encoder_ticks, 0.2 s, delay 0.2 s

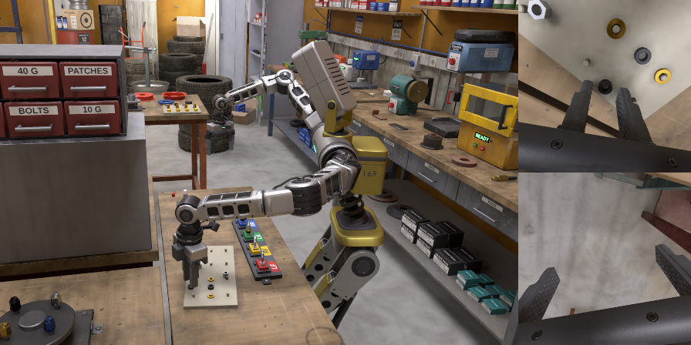R joints -41 136 26 87 -53 71 -114, 478 -355 132, 0 0 -100, 75 66 0, 110. L joints 105 64 -117 72 -80 79 -140, 480 476 40, 0 0 -100, -58 82 0, 29. Torso joints 395. Base. Camera 307 1503 757, 0 -93 -36, -100 -1 4
1580,3600,2344,3033,1444,2851,746,110,3238,2776,722,2862,1141,2949,460,29,395,0,0,2048

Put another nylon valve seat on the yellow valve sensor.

1580,3600,2344,3033,1444,2851,746,110,3216,2773,721,2859,1140,2927,459,29,395,0,0,2048
